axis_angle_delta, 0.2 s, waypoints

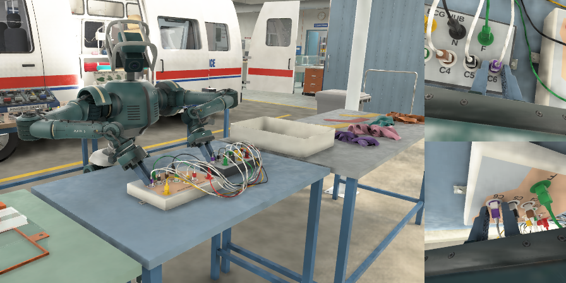R 500 -282 63, 51 30 -80, -50 87 1, 22. L 475 74 60, 61 0 -79, -2 -100 -2, 22. Base. Camera 1469 -1052 523, -64 73 -25, 75 66 2

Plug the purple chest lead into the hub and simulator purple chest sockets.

right position: -1.4 -0.8 2.2; rotation: -0.96 0.16 -0.24 0.4
left position: -1.7 0.0 2.5; rotation: -0.04 0.98 -0.19 0.5
base: 0.0 0.0 0.0
